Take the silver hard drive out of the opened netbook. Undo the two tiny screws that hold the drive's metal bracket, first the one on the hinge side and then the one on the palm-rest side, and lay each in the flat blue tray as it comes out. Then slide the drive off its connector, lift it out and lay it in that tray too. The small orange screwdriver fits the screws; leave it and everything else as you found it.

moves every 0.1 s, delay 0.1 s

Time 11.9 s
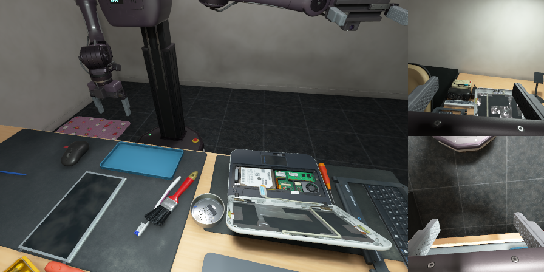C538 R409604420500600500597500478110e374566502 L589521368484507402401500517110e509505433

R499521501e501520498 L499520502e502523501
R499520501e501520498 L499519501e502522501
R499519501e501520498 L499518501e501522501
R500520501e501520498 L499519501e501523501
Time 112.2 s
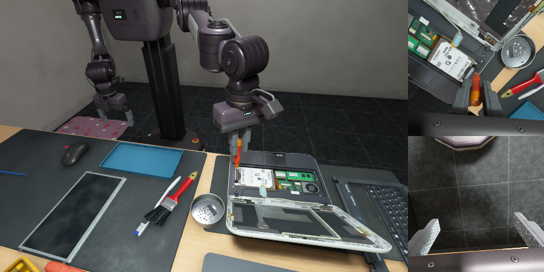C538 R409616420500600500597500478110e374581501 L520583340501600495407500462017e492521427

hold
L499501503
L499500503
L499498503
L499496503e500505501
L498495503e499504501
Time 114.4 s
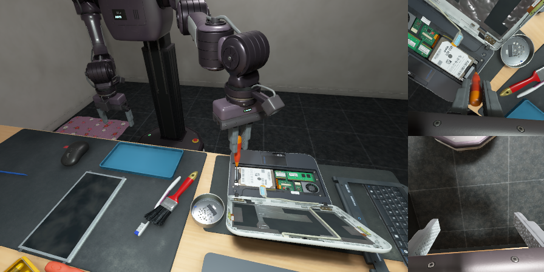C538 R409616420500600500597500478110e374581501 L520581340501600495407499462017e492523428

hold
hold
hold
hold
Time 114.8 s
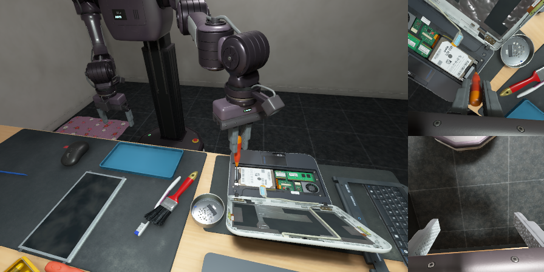C538 R409616420500600500597500478110e374581501 L520581340501600495407499462017e492523428

hold
hold
hold
hold
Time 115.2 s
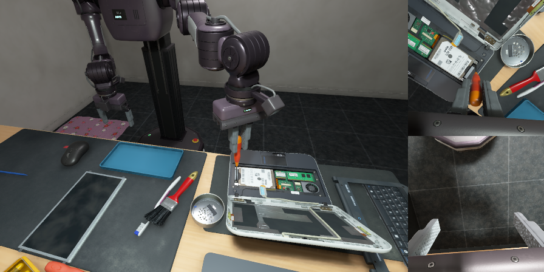C538 R409616420500600500597500478110e374581501 L520581340501600495407499462017e492523428

hold
hold
hold
hold
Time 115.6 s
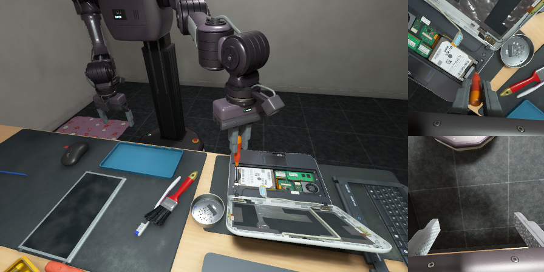C538 R409616420500600500597500478110e374581501 L520581340501600495407499462017e492523428

hold
hold
hold
hold
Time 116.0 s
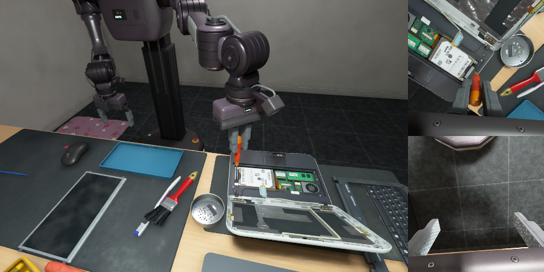C538 R409616420500600500597500478110e374581501 L520581340501600495407499462017e492523428

hold
hold
hold
hold
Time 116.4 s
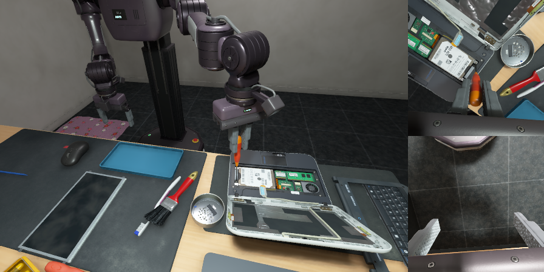C538 R409616420500600500597500478110e374581501 L520581340501600495407499462017e492523428

hold
hold
hold
hold
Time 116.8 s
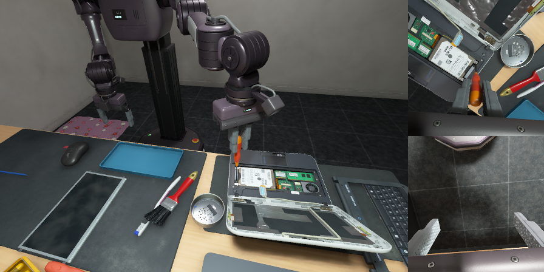C538 R409616420500600500597500478110e374581501 L520581340501600495407499462017e492523428

hold
hold
hold
hold
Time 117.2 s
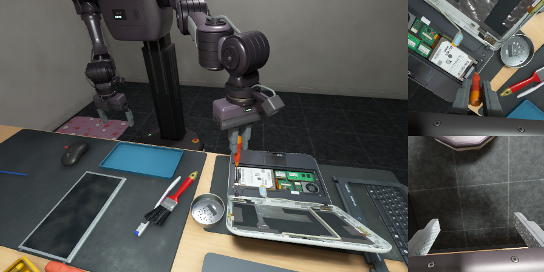C538 R409616420500600500597500478110e374581501 L520581340501600495407499462017e492523428

hold
hold
hold
hold
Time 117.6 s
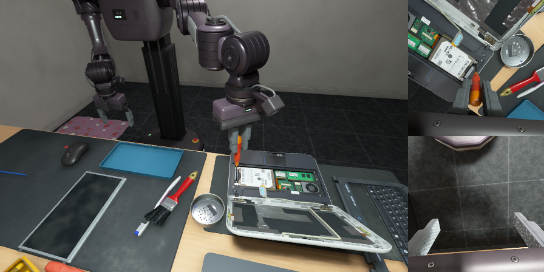C538 R409616420500600500597500478110e374581501 L520581340501600495407499462017e492523428

hold
hold
hold
R499496501 L499496504
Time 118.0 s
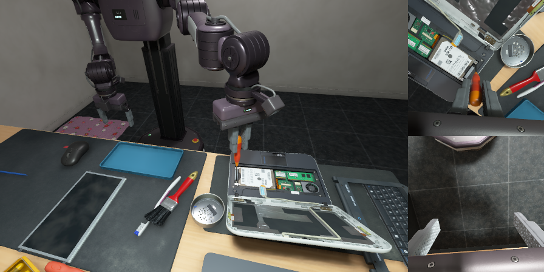C538 R409616420500600500597500478110e374581501 L520581340501600495407499462017e492523428

R499491501e502491498 L499490504e500490500
R500484501e502483499 L498483504e500482500
R500479502e502478498 L498477504e500477500
R499475502e501478497 L498474504e500476500
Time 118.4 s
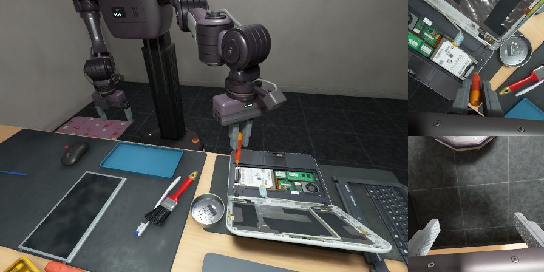C538 R409612420500600500597500478110e374577501 L520577340501600495407499462017e492519428

R499473501e501478496 L499472504e501475499
R499476501e502479497 L499475504e500477500
R499479501e502479498 L499478504e500478500
R500480501e501479498 L498479504e500477500
